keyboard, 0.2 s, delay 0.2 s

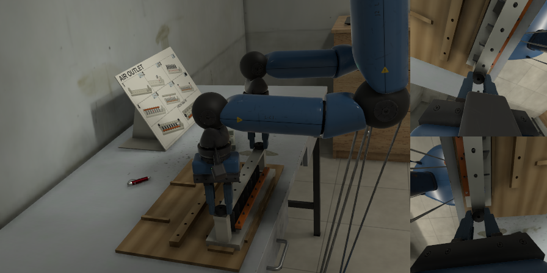R 96 535 1168, 0 100 0, -97 0 25, 26. L -21 533 852, 0 100 0, 99 0 -12, 27. Base. Camera 645, -4 39 92, 99 10 0

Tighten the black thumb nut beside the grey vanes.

R> z14 L> z13
